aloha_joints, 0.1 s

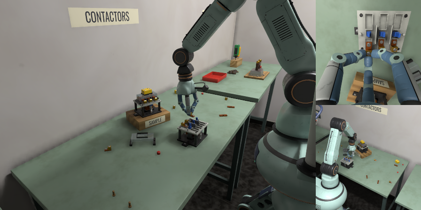R joints -9 17 117 0 46 -51, 374 62 111, -13 -1 -99, 50 86 -7, 5, tips 0 -13 146, 12 8 146, -4 2 145. Torso joints 286. Base. Camera 3 807 512, 54 -74 -41, -81 -58 -3
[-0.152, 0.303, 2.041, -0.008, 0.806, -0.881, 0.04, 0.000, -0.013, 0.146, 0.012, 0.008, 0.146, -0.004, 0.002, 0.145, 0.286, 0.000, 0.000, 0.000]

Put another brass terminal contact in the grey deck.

[-0.152, 0.324, 2.049, -0.015, 0.777, -0.879, 0.00, 0.000, -0.004, 0.142, 0.002, -0.001, 0.139, 0.002, -0.001, 0.141, 0.286, 0.000, 0.000, 0.000]
